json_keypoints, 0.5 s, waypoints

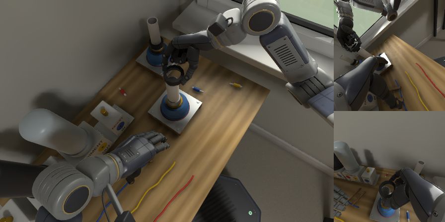R 489 -42 236, -18 55 -81, 95 32 0, 34, tips 15 14 124, 15 81 125, 7 45 63, -10 42 56, -22 41 51. L 330 136 152, -3 -3 -100, -29 96 -2, 96, tips 15 19 119, 21 -113 120, 4 -113 121, -12 -114 118, -28 -111 98. Base. Camera 226 90 654, 38 -13 -91, -49 -87 -9
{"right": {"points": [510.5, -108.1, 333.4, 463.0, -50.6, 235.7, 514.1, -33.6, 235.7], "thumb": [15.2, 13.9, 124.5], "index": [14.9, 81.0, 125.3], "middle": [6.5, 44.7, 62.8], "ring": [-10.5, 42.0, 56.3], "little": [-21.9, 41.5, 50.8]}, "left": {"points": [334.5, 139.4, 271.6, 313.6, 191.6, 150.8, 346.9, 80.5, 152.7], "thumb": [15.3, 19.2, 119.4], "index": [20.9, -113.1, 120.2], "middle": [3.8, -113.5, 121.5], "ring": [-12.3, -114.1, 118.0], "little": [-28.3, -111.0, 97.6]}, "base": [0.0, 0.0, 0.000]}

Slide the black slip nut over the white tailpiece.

{"right": {"points": [508.6, -100.8, 312.8, 468.4, -40.7, 215.1, 504.9, -28.6, 215.1], "thumb": [16.0, 25.4, 123.4], "index": [16.2, 69.7, 124.4], "middle": [6.6, 44.5, 63.0], "ring": [-10.5, 41.9, 56.7], "little": [-21.4, 41.5, 50.6]}, "left": {"points": [334.5, 139.3, 271.6, 313.7, 191.6, 150.8, 347.0, 80.5, 152.7], "thumb": [15.3, 19.7, 119.1], "index": [20.8, -113.1, 120.2], "middle": [3.7, -113.4, 121.5], "little": [-27.8, -110.4, 97.9]}, "base": [0.0, -0.1, 0.000]}
